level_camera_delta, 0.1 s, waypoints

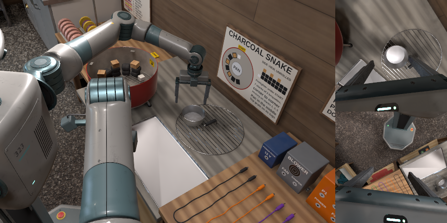R -96 594 377, 0 100 0, 9 0 100, 128. L 142 912 1018, -1 100 0, 100 1 -4, 128. Base. Camera 1034, 2 70 72, 100 -3 0

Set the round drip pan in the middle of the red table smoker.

R500500499500500500500 L520546486500499499501 B500500500
